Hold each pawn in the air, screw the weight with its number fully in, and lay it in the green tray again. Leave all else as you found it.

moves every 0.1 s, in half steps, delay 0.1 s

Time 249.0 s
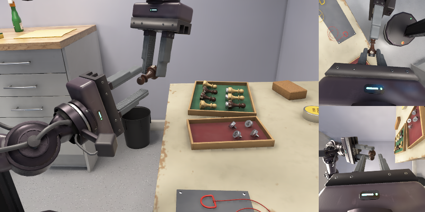C525 R488538363566483574515598510037e366540301 L495538372481595475421500561025e461432442

R460506459503486508500 L527506541500482498500e513532544
R480502480502492504500 L541522563498462496500e507540563
R494500497 L553532583494448497500e496542572
L559538596494440497500
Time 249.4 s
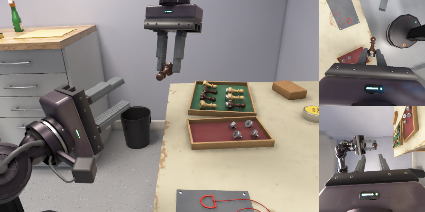C525 R482540356561484578510599512037e361538296 L504541383488595471410502544025e463440454

L561540598496436496500
L559540596496436496500
L560538594496436496500
L561538596496436496500
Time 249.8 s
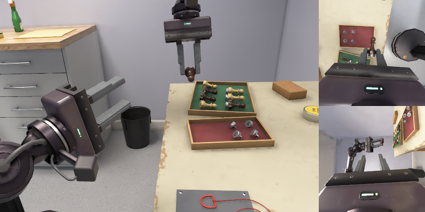C525 R482540356561484578510599512037e361538296 L518550405505594465400505497025e458448469

L563540598495436495500
L563540596495436495500
L561538596496436496500
L561538596496436496500
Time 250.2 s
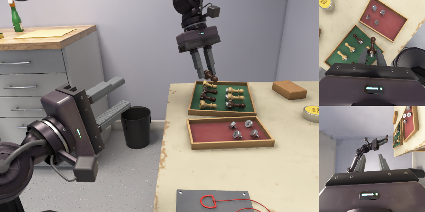C525 R482540356561484578510599512037e361538296 L532560426524592469414506449025e456453475

L561538596495436495500e516528504
L563538596495436493500
L563538596497438494500
L562536594496438496500
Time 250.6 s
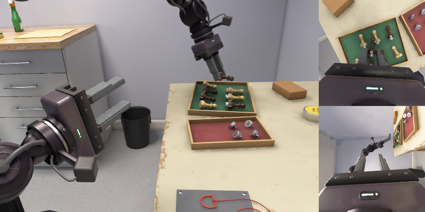C525 R482540356561484578510599512037e361538296 L546569448539590482448505415025e458460477

L549538578496448496500
L528542550498466498500
L513540524500482498500
L503530506500494498500
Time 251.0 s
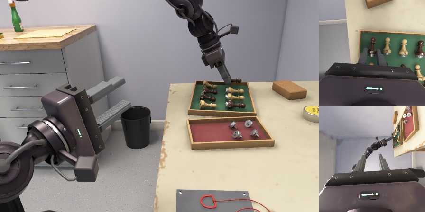C525 R482540356561484578510599512037e361538296 L556579462545589494479504402025e463470477

L498520500500500500510
L498508500500500500509
hold
hold
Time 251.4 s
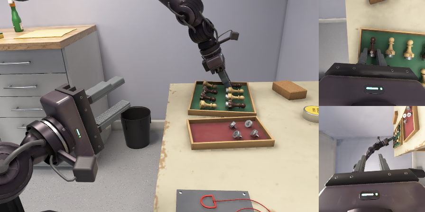C525 R482540356561484578510599512037e361538296 L556582463545589494480504402025e465473476

hold
hold
hold
hold
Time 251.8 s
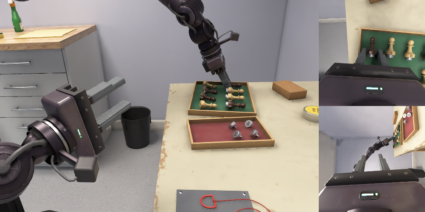C525 R482540356561484578510599512037e361538296 L557583463545589494480504402034e465474476

L496496500
hold
hold
hold
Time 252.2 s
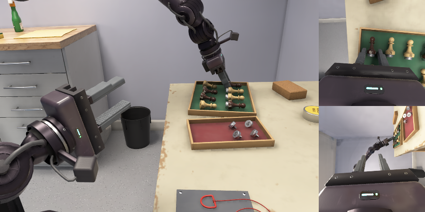C525 R482540356561484578510599512037e361538296 L556583463545589494480504402034e465474476

L488476501
L475458503
L461456508500506500500
L446466512502512500500
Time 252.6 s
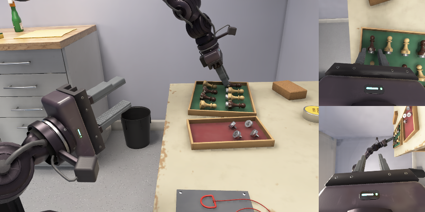C525 R482540356561484578510599512037e361538296 L553577463545589494480504402034e463469477

L425476519504520500500
L409484524506528503500
L419488523504524502500
L442492515502516502500
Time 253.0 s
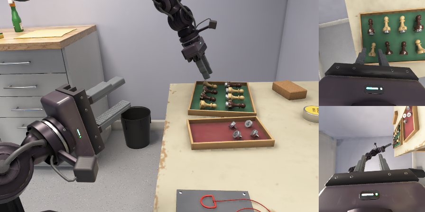C525 R482540356561484578510599512037e361538296 L537573467543590490464507407034e455456478

L471496507502510502500
hold
L498498500
hold
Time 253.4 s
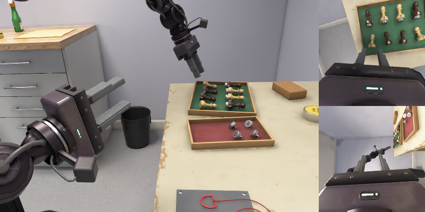C525 R482540356561484578510599512037e361538296 L532572469542590488458507409034e452452477

L498500500
L506516499
L515532496
L519540494
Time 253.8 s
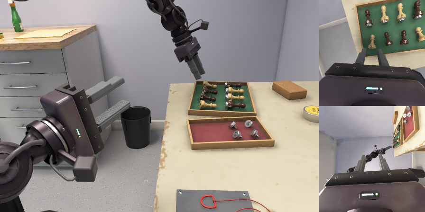C525 R482540356561484578510599512037e361538296 L533575469541590488458507409034e453453477

L517538494
L508524497
L502508498500498498465
L498500500
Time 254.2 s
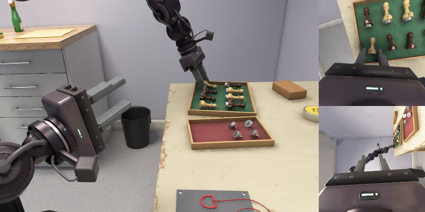C525 R482540356561484578510599512037e361538296 L536582468541590488458507409034e458460478

L498498500500500500500
hold
hold
hold
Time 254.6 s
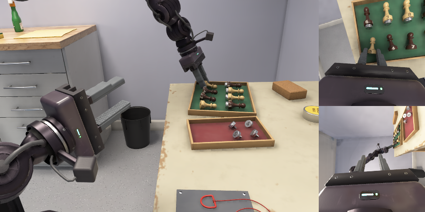C525 R482540356561484578510599512037e361538296 L536582467542590488459507409025e458460478

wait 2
L496470500
L493444491500504500500e476470501
L480440461500520500500
L466450432498536502500
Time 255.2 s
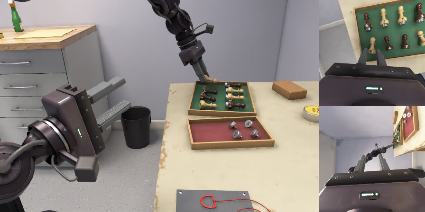C525 R482540356561484578510599512037e361538296 L536575466541590487456507411025e455457478

L456456410498548504500
L452460398500554502500
L450462393500556502500
L448460393500556504500
